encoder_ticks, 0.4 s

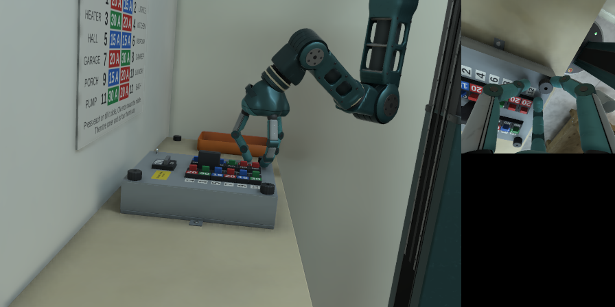R joints -44 -6 127 -28 -91 -141, 327 155 77, 0 0 -100, -100 7 0, 38, tips 0 -24 152, 28 16 154, -21 12 152. Torso joints 763. Base. Camera 289 1100 300, 10 -97 -23, -99 -13 10
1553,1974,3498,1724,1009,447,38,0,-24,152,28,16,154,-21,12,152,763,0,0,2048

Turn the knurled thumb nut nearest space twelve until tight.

1583,1899,3567,1744,1029,436,32,0,-25,153,21,12,152,-20,12,152,763,-1,0,2050
